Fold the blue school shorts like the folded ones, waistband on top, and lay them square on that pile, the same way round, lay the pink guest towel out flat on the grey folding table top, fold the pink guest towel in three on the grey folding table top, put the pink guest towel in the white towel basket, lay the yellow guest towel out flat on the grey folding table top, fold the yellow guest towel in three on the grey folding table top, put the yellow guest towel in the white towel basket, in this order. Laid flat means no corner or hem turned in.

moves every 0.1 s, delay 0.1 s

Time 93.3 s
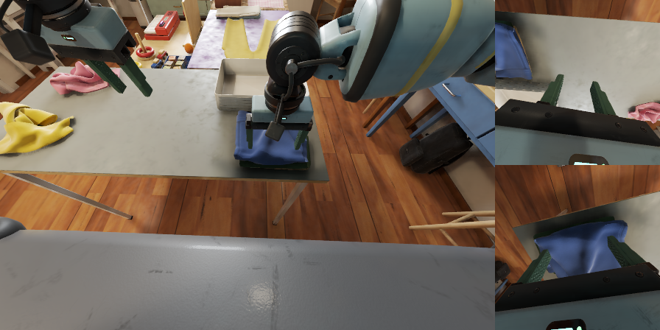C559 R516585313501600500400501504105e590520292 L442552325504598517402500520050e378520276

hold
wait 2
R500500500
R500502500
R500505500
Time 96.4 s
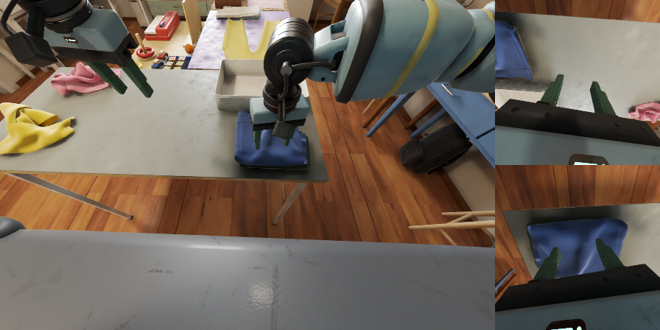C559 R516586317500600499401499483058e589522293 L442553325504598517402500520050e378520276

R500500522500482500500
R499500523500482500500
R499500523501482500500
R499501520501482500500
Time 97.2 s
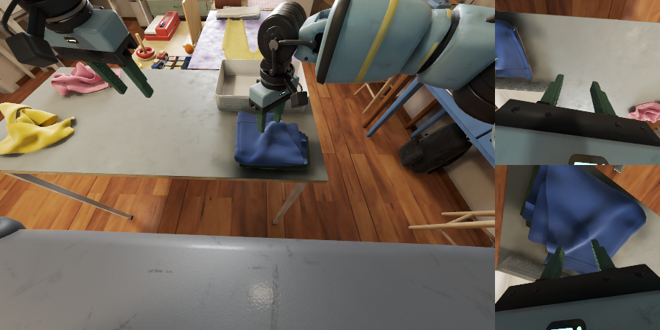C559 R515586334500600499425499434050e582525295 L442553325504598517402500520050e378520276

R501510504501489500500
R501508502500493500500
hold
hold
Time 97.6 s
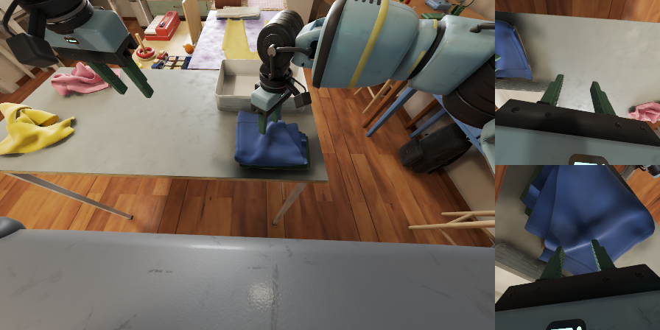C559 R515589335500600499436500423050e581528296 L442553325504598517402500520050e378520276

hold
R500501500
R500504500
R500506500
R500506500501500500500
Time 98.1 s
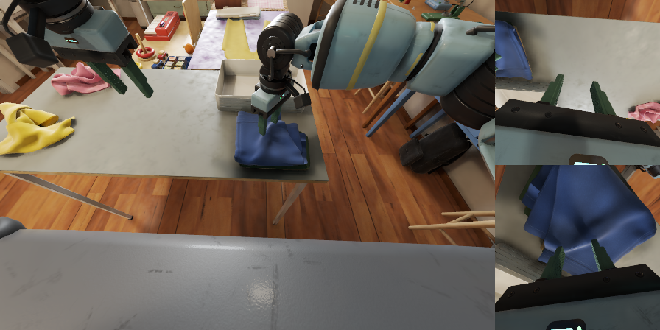C559 R515590335500600499436499423050e581528296 L442553325504598517402500520050e378520276

R500506499
R500506499
R500506500
R500506500
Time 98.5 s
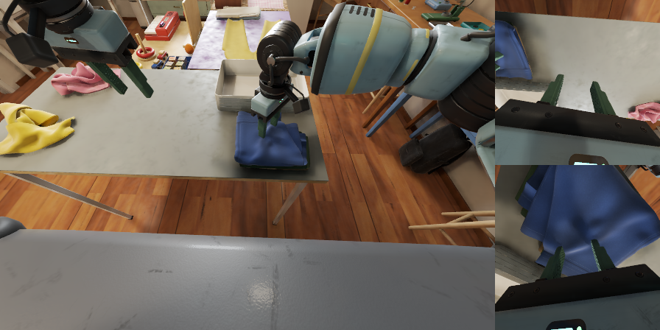C559 R515593335500600500436500423050e582529296 L442553325504598517402500520050e378520276

R500506500
R500506500
R500506500500501500500
R500506500
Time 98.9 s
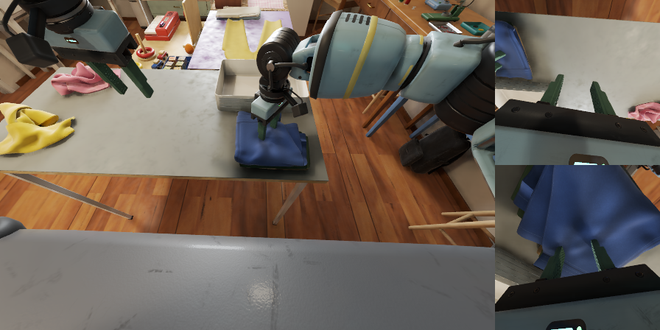C559 R515596335500600500436500423050e582531296 L442553325504598517402500520050e378520276

R500499500500500500500
hold
hold
hold
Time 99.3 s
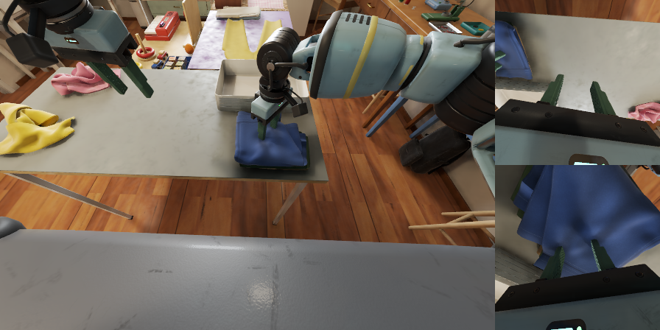C559 R515595335500600500436500423050e582531296 L442553325504598517402500520050e378520276

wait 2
R500488500
R500475499
R500469499500502500500
R500470498500505500500
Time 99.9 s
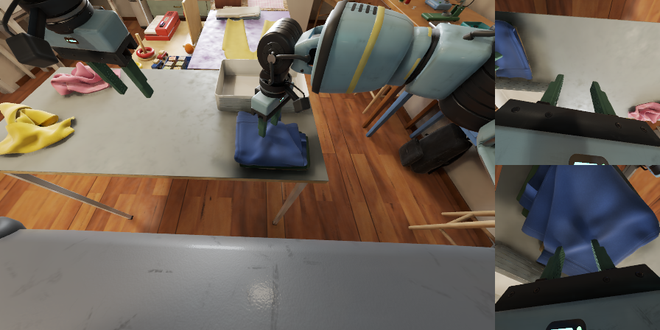C559 R515590335500600500436500423050e582528296 L442553325504598517402500520050e378520276

R500471498500510500500
R501473496500515499500
R502472495500518500500
R503472493500518500500
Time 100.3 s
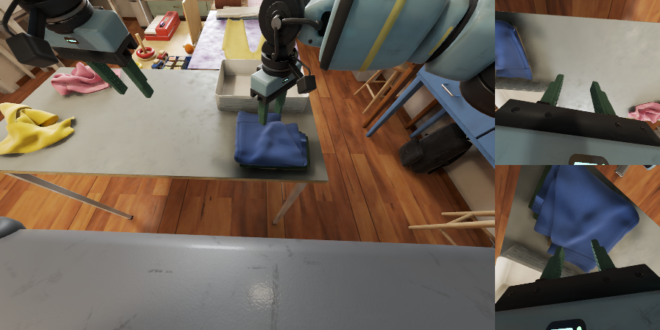C559 R516578334500600500426500433050e582522295 L442553325504598517402500520050e378520276

R504474492500518500500e505481494
R505475491500518500500
R506476490500519500500
R506479489500518500500
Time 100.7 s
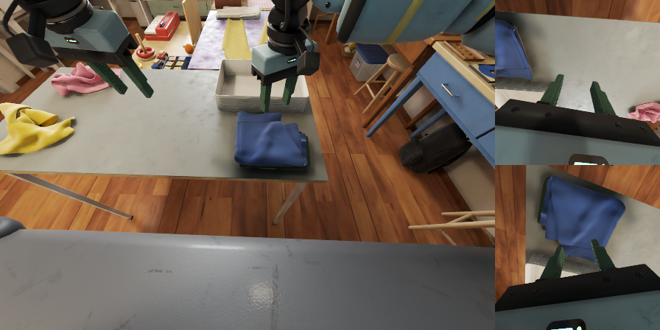C559 R517566331500600501410500456050e585514292 L442553325504598517402500520050e378520276

R507483489500517500500
R507486488500517500500
R507490488499516500500
R507492488500514500500
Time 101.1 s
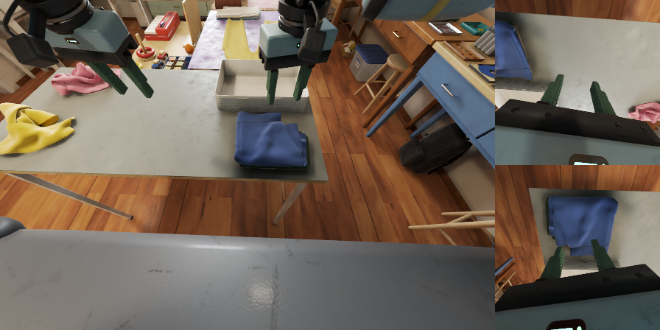C559 R520558326500600501402500482050e589510290 L442553325504598517402500520050e378520276

R507496489500513500500
R506498490500511500500
R504499494499506500500
hold
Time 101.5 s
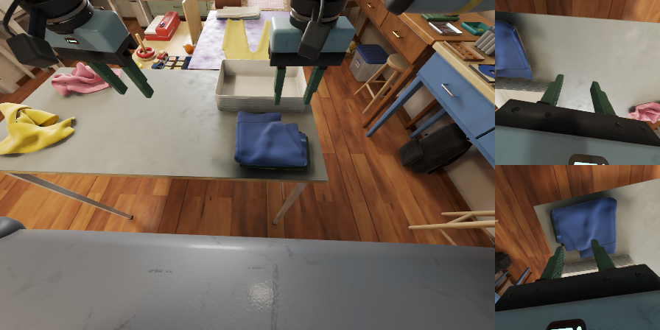C559 R523556321500600501400500501050e593508287 L442553325504598517402500520050e378520276

R500500500500501500500
hold
hold
hold
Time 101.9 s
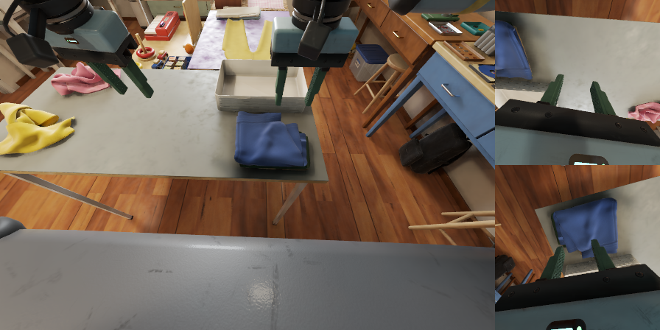C559 R523556320500600500400500504050e593507287 L442553325504598517402500520050e378520276

B501501500
B502504500
B504507500
B505509500
B507512500
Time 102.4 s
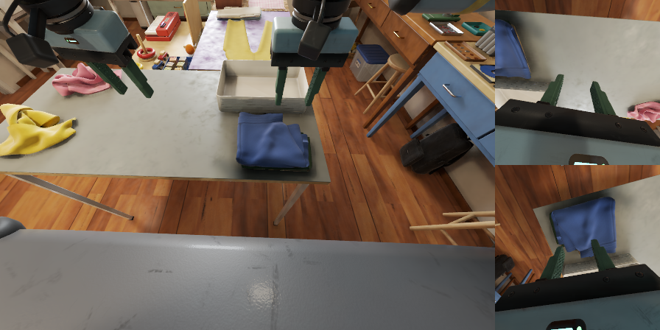C559 R523556320500600500400500504050e594507287 L442553325503598517402500520050e378520275

B509514500
B510517499
B511519499
B513522500
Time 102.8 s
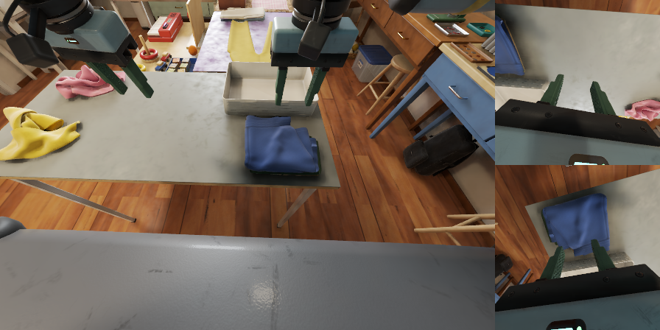C559 R523556320500600500400500504050e594507286 L442553325503598517402500520050e379520275

B514524500
B515526500
B517528500
B518530499
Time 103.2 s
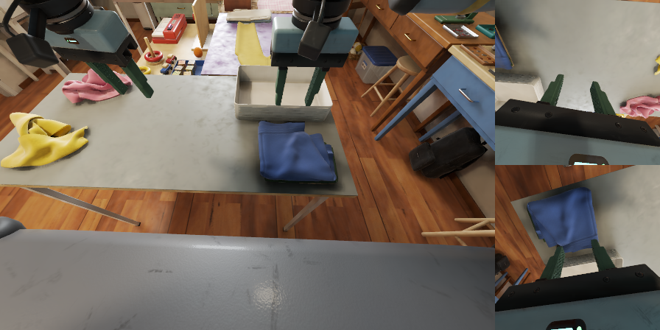C559 R523556320500600500400500504050e595507286 L442553325503598517402500520050e379520275

B519531499
B519533500
B520535500
B521536499
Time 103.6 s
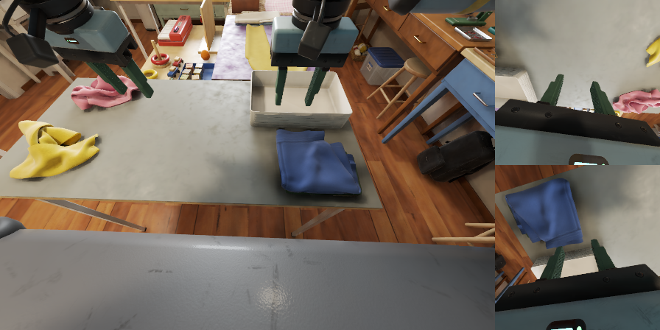C559 R523556320500600500400500504050e595507286 L442553325503598517402500520050e379520275

B522537499
B523538499
B523539500
B523539500
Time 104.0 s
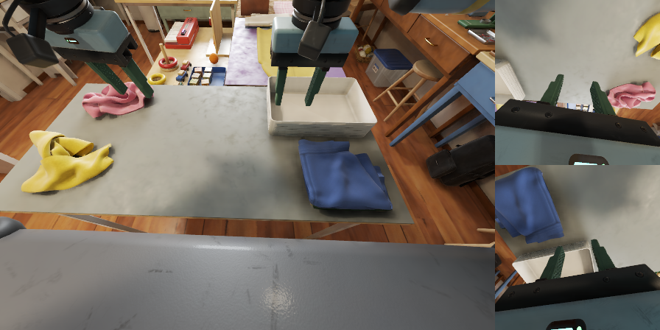C559 R523556320500600500400500504050e595507286 L442553325503598517402500520050e380520274

B523539499
B524540499
B524540499
B523539500
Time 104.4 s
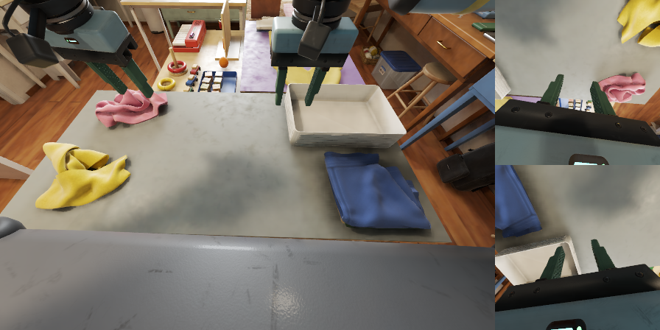C559 R523556320500600500400500504050e595507286 L442553325503598517402500520050e380520274

B523539500
B523539500
B523539499
B523538499
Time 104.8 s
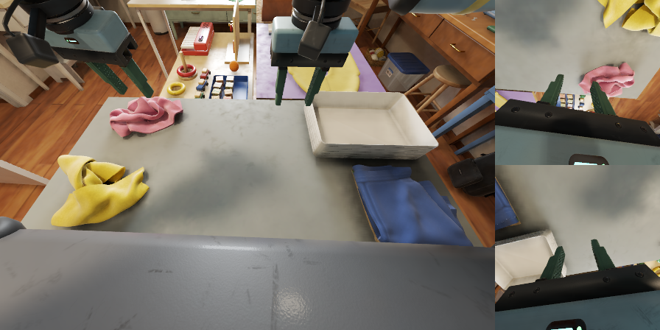C559 R523556320500600500400500504050e595507286 L442553325504598517402500520050e380520274

B522537499
B521536500
B520534500
B519532499
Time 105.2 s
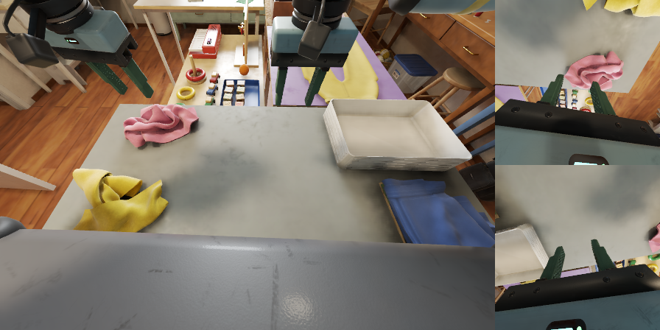C559 R523556320500600500400500504050e595507286 L442553325504598517402500520050e380520275

B518530499
B517528500
B516527500
B514525499
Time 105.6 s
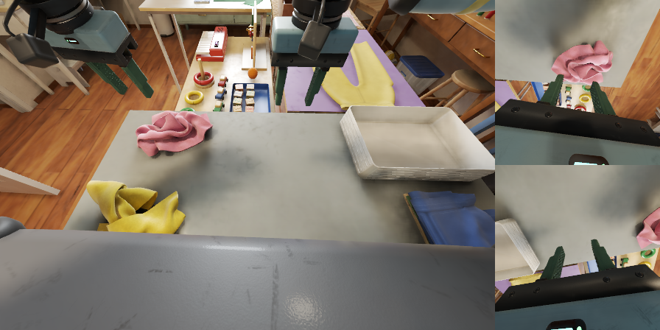C559 R523556320500600500400500504050e595507286 L442553325504598517402500520050e379520275

B513523499
B512521500
B511518500
B510515500
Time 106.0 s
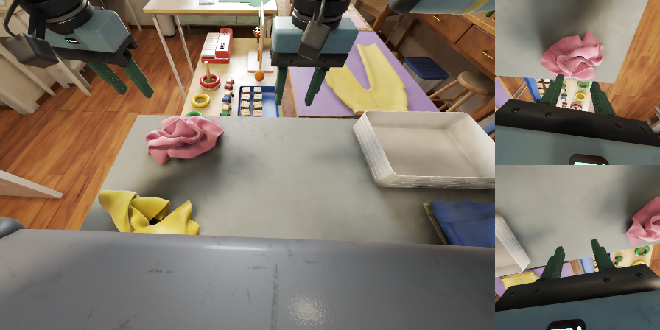C559 R523556320500600500400500504050e594507286 L442553325504598517402500520050e379520275

B508513500
B506511500
B504508500
B503505500
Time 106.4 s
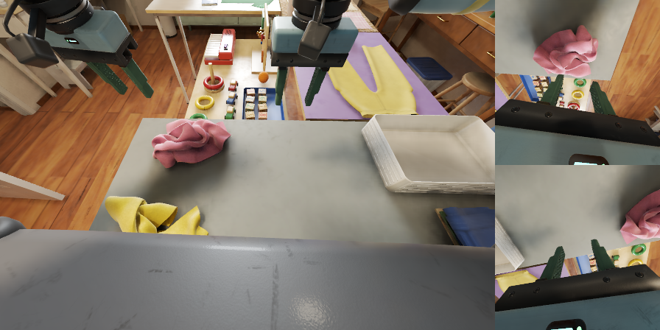C559 R523556320500600500400500504050e594507287 L442553325504598517402500520050e378520275

hold
hold
hold
hold
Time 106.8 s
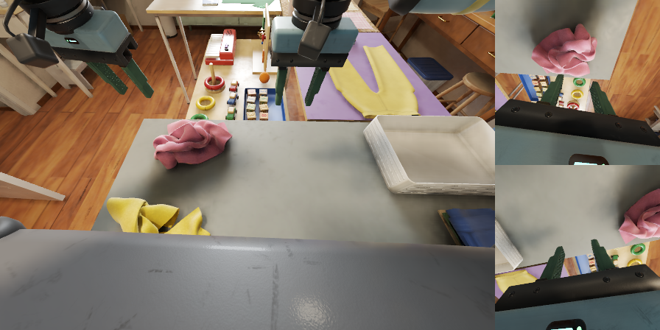C559 R523556320500600500400500504050e593507287 L442553325504598517402500520050e378520276

hold
hold
B500503500
B500510500
B500518500
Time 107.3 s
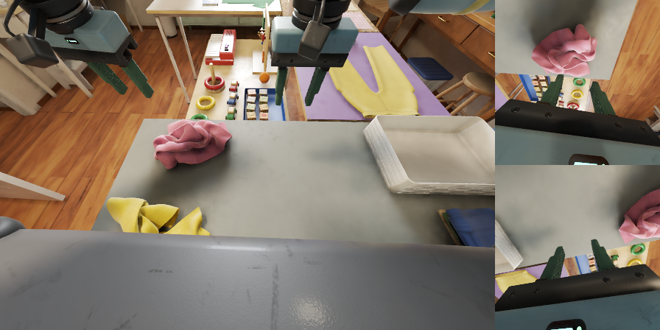C559 R523556320500600500400500504050e593507287 L442553325503598517402500520050e377520276

B500525500
B500529500
B500529500
B500525501
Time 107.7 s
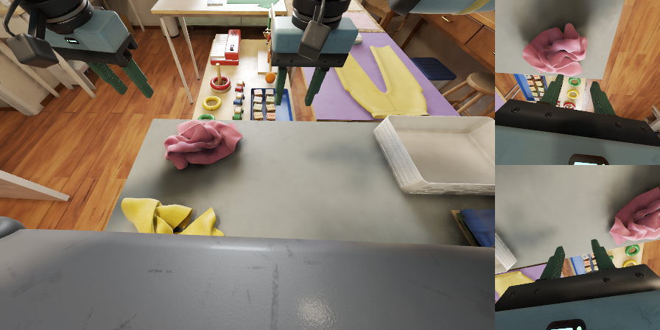C559 R523556320500600500400500504050e593507287 L442553325503598517402500520050e378520276

B500518501
B500509500
hold
hold
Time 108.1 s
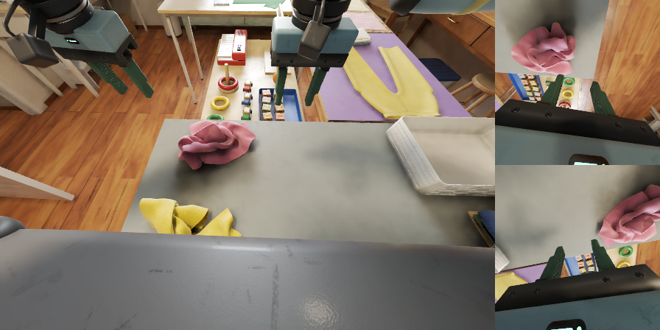C559 R524556320501600500400501504050e594507287 L442553325504598517402500520050e379520276

hold
hold
hold
hold
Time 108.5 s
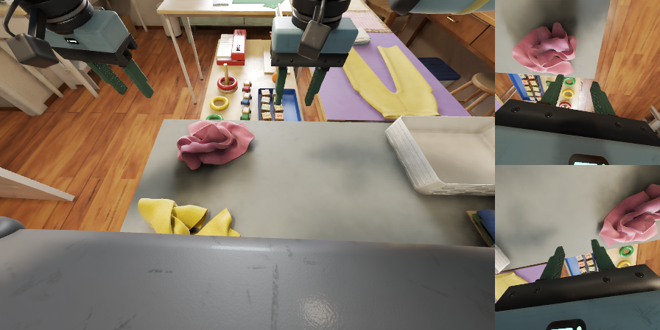C559 R523556320500600500400500504050e593507287 L442553325504598517402500520050e378520276

hold
R497501500500504500495 L499500501500501500495
R493501500500509500500 L498500502
R491501500500511500500 L497500503499501500500
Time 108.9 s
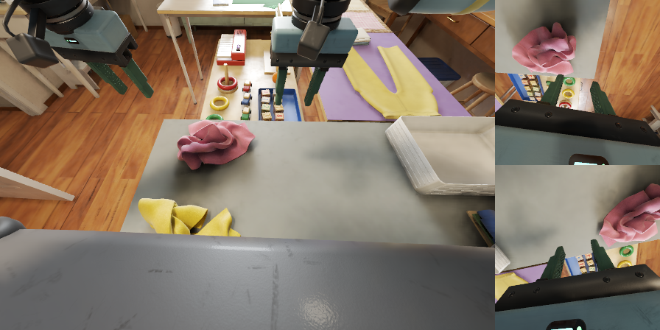C559 R523556320500600500400500506045e593507287 L442553326504598517402500521049e378520276

R490501500500511500500 L497500503499501500500
R490502500500512500500 L498500503499502500500
R490503500500513500500 L497500503
R490503500500514500500 L497501504500502501500
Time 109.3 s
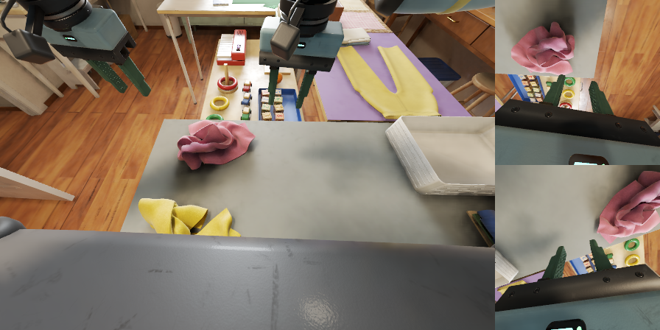C559 R519557320500600500403500523045e589507288 L441553327504599516403500523045e378521276

R490503500500514500500 L497501504500502501500
R489503500500514500500 L497501504499502500500
R489503500500515500500 L497500504499502500500
R489503500500516500500e489495501 L497500504499502500500
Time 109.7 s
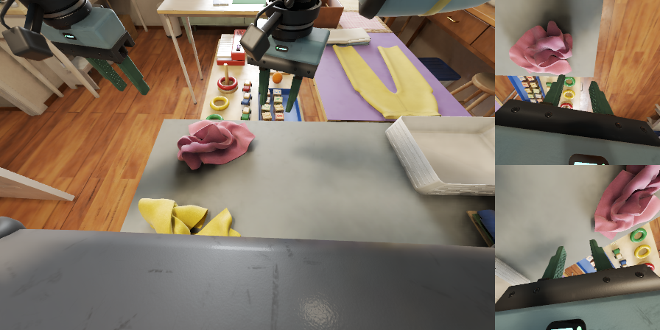C559 R514558320501600500410501543045e585506289 L440553328504599515403500526045e378521276

R488504500501516500500e491495500 L497500504499502500500
R488504500501516500500e490497501 L497501504499502501500
R488504500500516501500e490497501 L497501504499502501500
R489504500500517501500e490497501 L497501504499502500500
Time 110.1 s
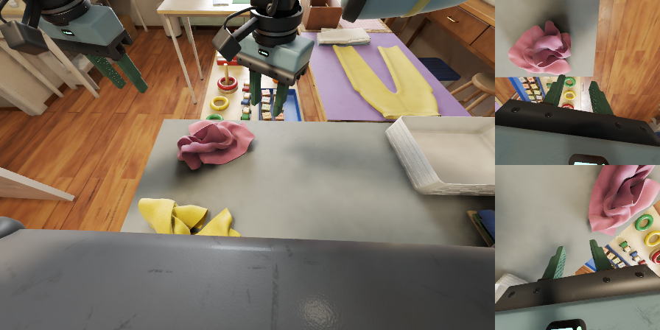C559 R509560320501600500423500564045e580505290 L438554330504599513404500529045e379521277

R488505499500517500500 L496500504499503500500
R488506499500517500500 L496501504
R488505500500518500500 L497501504499502501500
R489505500500519500500 L498501504499503501500
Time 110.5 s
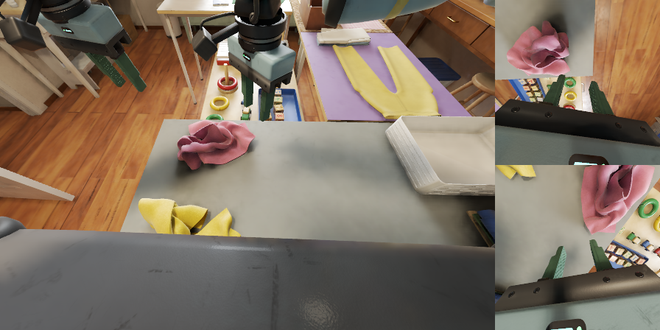C559 R504562320500600500442500581045e576504291 L437554332504599511405500532045e379521277

R489506500500519500500 L498500505499503500500
R489507499500518500500 L497500505499502500500
R488506499500518500500 L497501504499502500500
R489506499501518500500 L498501504500503501500
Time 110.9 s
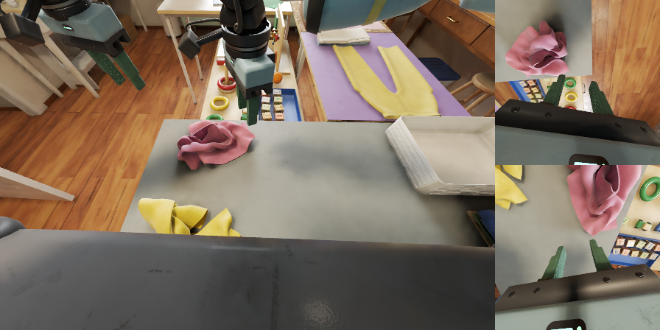C559 R499564320500600500467501594045e571504291 L436554334504600509407500536045e380522278

R489506499501519500500 L498501505500503501500
R490507499500519501500 L499501505499503501500
R490507499500519501500e491497499 L498501504499504500500
R490507499501518501500 L498501504499505500500
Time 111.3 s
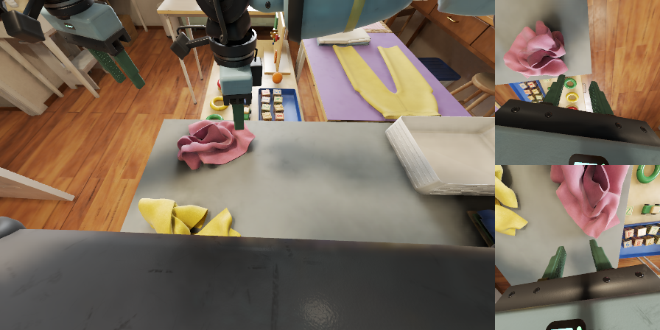C559 R495567319500600500495500600045e566504291 L435554336503600508408500540045e381522279

R490507499502518501500 L498501504499505501500
R490508499501518501500 L499502504499505501500
R491508499501518502500 L499502504499505501500
R491509499501518502500 L498501504499506501500
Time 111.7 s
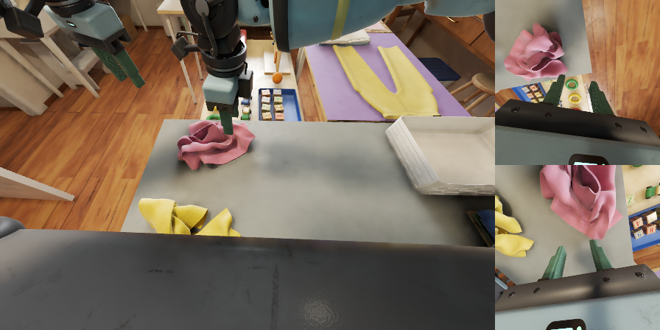C559 R490571319499600501522499597045e562503291 L434555337503600506411500547045e382522280

R491509498501518501500 L498501504499506501500
R491509498501518501500 L499502504500505500500
R491509499501518501500 L499502504500505500500
R492509498501517501500 L498501504499505501500
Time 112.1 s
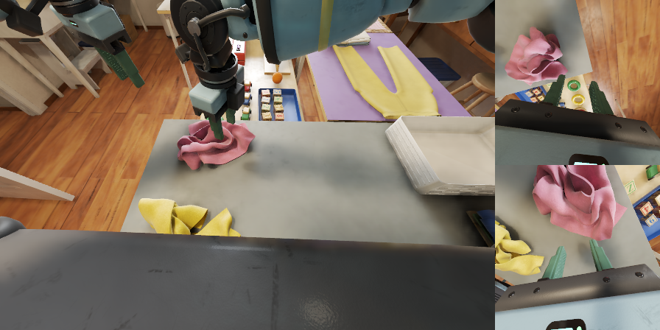C559 R486574318497600503548498588045e559503291 L434556339503600505416500554045e383522281

R492509498501517501500e491496497 L499501504499505501500
R493509498501516501500 L499502504499504501500
R493509498501516501500 L499502504499504501500
R493509499501515501500 L499502503500504501500
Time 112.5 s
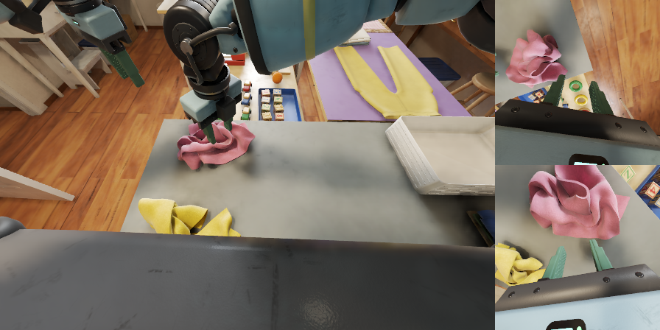C559 R483578317497600505569498572045e555502290 L433556341502600503420500560045e384523282

R494509498501515501500 L499502503500504500500
R494509498501515501500 L499502503499504500500
R494509498501514501500 L500502503499505501500
R494509498501513501500 L500502503499504501500
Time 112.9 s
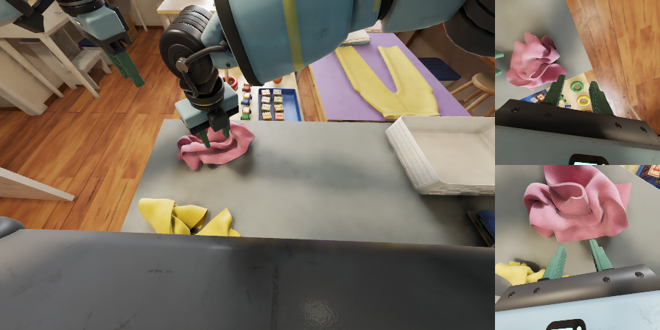C559 R480582317497600507584498554045e551502290 L433557342501600502424500565045e385523283

R495508498501513501500 L500501503500503500500
R496507499501512501500 L500501503500504500500
R496507498501511501500 L500501502500504501500
R496508498500511501500 L500502502499503501500
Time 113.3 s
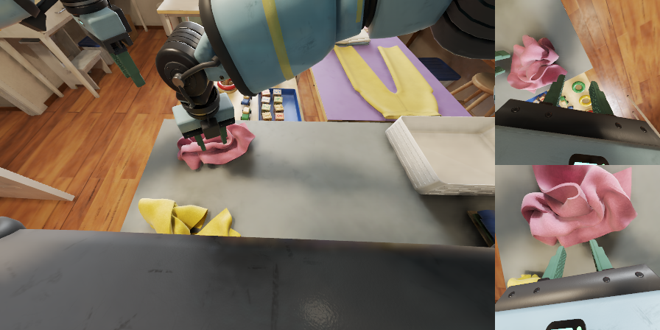C559 R478586316497600509593499537045e548502289 L433558344501600501428500569045e386523284

R496507499500510501500 L500501502499502500500
R498504500500506500500 L500501502500502500500e501497500
hold
L500499500500500500500
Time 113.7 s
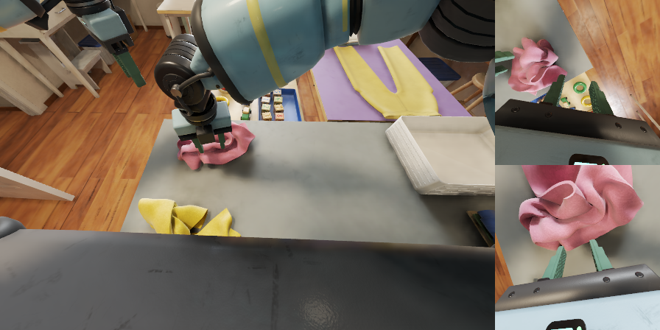C559 R476589315498600510597500524045e545503289 L433558344500600500431500572045e387523285

hold
R500501500 L500500500
R500508499e501506503
R500516498e502513506
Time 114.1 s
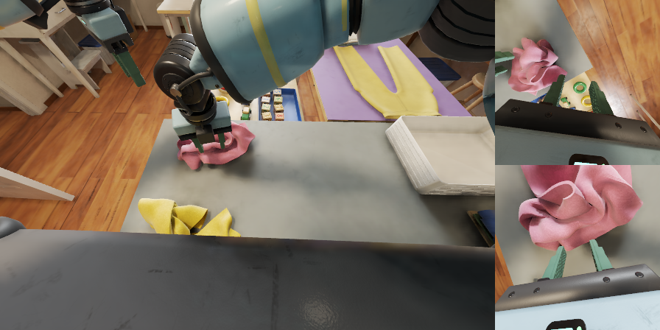C559 R476589315498600510597500524045e545503289 L433558344500600500431500572045e387522285

R500521498e503518508
R500523498501500501500e501517507
R500522499e499514505
R500519499e499515505
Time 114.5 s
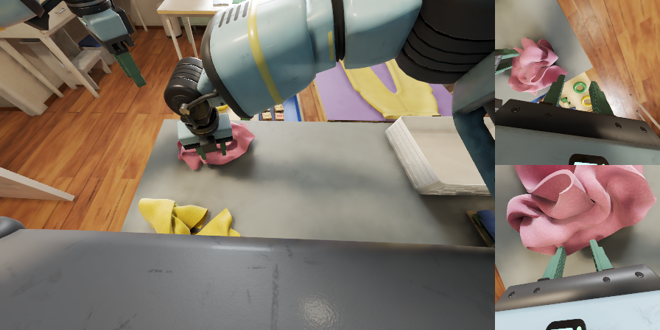C559 R477597315497599510597500524045e546510292 L433558344500600500431500572045e387522285

R500511499e500512504
Re500503501
hold
hold
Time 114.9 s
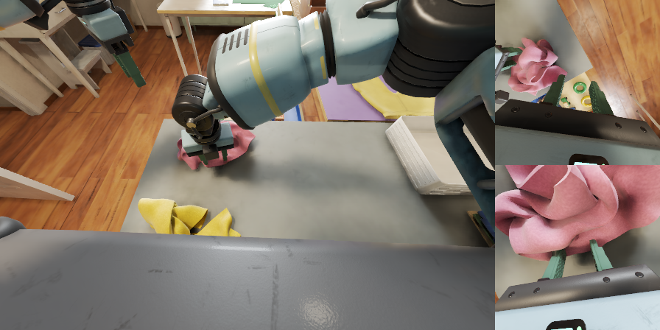C559 R477602314497599510597500524045e546513293 L433558344500600500431500572045e387522285

R500501500
R500501500
R500503500
R500504500
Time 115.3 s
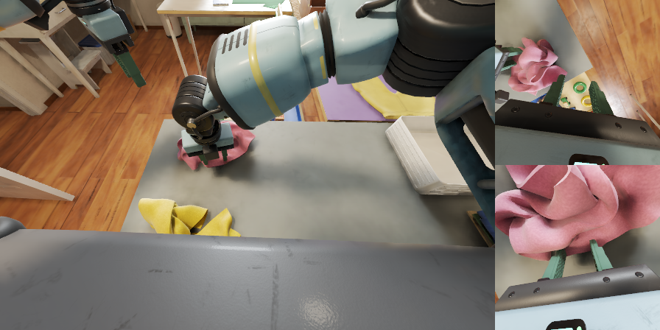C559 R476602314497599511597501524045e546513293 L433558344500600500431500572045e387522285

R500504501
R500503501
R500503500
R500503500
